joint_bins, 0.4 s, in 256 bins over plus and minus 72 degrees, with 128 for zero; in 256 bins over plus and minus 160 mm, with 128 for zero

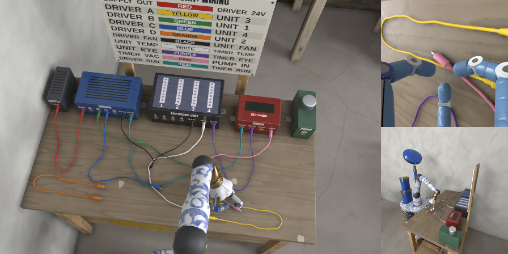R joints 20 18 15 110 -38 73 -49, 406 -177 26, -27 -51 -82, 38 73 -57, 27, tips 0 -21 133, 18 11 133, -19 11 133. Torso joints 367. Base. Camera 46 -51 1478, 41 4 -91, 12 -99 0

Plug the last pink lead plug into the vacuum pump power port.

130 128 127 134 124 120 127 41 128 131 128 126 127 128 130 127 128 128 128 128 128
